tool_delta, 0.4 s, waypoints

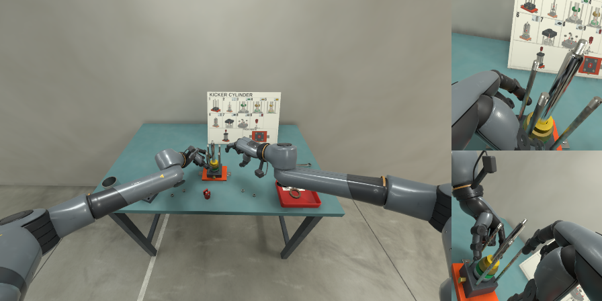R 40 468 482, -34 88 34, -61 -48 63, 43, tips 16 6 124, 27 87 125, 6 44 75, -13 40 67. L -79 547 523, 72 70 7, 19 -11 -98, 34, tips 17 -14 124, 27 -84 125, 6 -44 64, -14 -42 57. Base. Head 0 42. Camera 635, 0 67 74, 100 0 0

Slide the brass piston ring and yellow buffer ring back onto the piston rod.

R501500499t500499500i500499500m500500500r500500500 L477492456516524501509t500507500i501497500m500500510r500502509 B500500500 E500500
